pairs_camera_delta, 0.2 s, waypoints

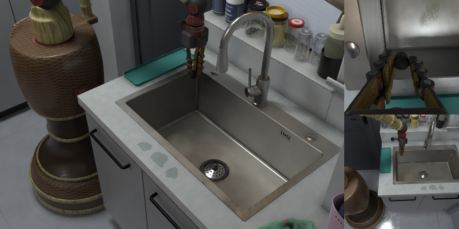R 84 -173 1628, 1 75 67, -79 41 -45, 26. Base. Camera 1793, -2 -76 -65

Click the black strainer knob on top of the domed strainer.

position x=+5 y=+54 z=-10 rotation rx=-0.5 ry=+0.1 rz=-0.1 grip=-26 | base forward=+0 left=+0 turn_left=+0.0
